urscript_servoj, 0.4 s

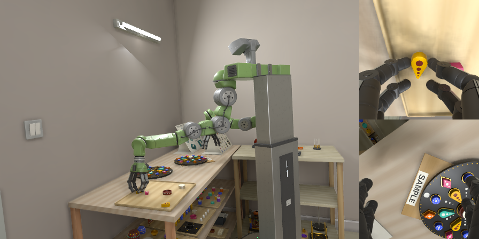R joints -19 -10 74 46 123 144 52, 495 -55 118, 0 0 -100, 0 100 0, 126, tips 18 -74 147, 18 74 147, -18 74 147, -18 -74 147. L joints 64 15 57 16 19 -96 -8, 284 716 27, -10 20 -97, -90 -44 0, 22, tips 18 19 147, 18 -19 147, -18 -20 147, -18 19 147. Torso joints 695. Base. Camera -940 1307 497, 80 -60 -7, -60 -80 -7
servoj([-0.3277, -0.1709, 1.2965, 0.8101, 2.1479, 2.5131, 0.9043]) # right
rq_move(0) # right
set_thumb([0.018, -0.074, 0.147]) # right
set_index([0.018, 0.074, 0.147]) # right
set_middle([-0.018, 0.074, 0.147]) # right
set_ring([-0.018, -0.074, 0.147]) # right
servoj([1.1167, 0.2649, 0.9895, 0.2821, 0.3239, -1.6723, -0.1362]) # left
rq_move(211) # left
set_thumb([0.018, 0.019, 0.147]) # left
set_index([0.018, -0.019, 0.147]) # left
set_middle([-0.018, -0.020, 0.147]) # left
set_ring([-0.018, 0.019, 0.147]) # left
set_torso([0.695])
set_base([0.000, 0.000, 0.0000])

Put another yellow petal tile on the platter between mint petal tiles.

rq_move(250) # left
set_thumb([0.018, -0.004, 0.137]) # left
set_index([0.018, 0.012, 0.131]) # left
set_middle([-0.018, 0.010, 0.132]) # left
set_ring([-0.018, -0.010, 0.132]) # left
set_base([0.000, 0.000, 0.0001])
